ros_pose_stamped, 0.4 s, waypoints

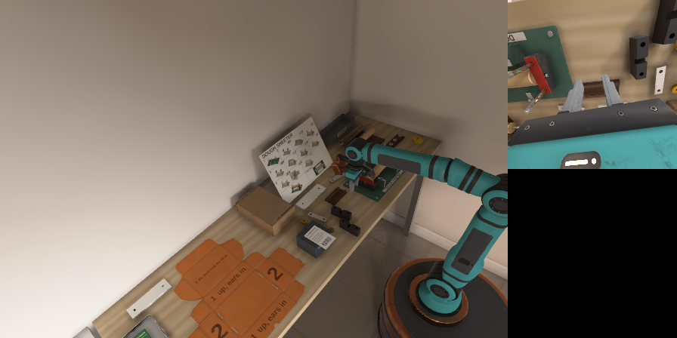R 529 -153 112, 0 0 -100, 23 97 0, 35. Base. Camera 349 1047 1269, 39 -66 -64, -90 -41 -13
pose: {position: {x: 0.5289, y: -0.1529, z: 0.1117}, orientation: {x: 0.117, y: 0.993, z: -0.002, w: 0.003}}
gripper: {position: 0.0348}
base: {forward: 0.0000, left: 0.0000, turn_left: 0.000}

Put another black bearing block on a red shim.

pose: {position: {x: 0.5578, y: -0.0421, z: 0.0705}, orientation: {x: 0.105, y: 0.995, z: 0.002, w: 0.002}}
